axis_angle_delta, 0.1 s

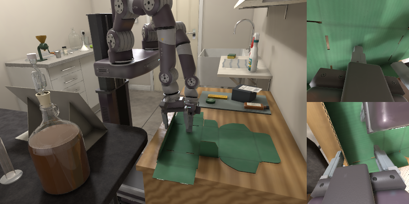R 363 -299 74, 15 -3 -99, 98 10 15, 80. L 401 -223 16, 3 -38 -93, 5 -92 38, 0. Base. Camera 578 -1034 519, -37 84 -40, 92 38 -5

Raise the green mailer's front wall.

right position: -2.7 -0.5 0.9; rotation: 0.18 0.98 -0.02 2.3; gripper: 8.0
left position: -0.3 0.1 -0.6; rotation: 0.54 0.68 -0.49 0.7; gripper: 0.0
base: 0.0 0.0 0.0
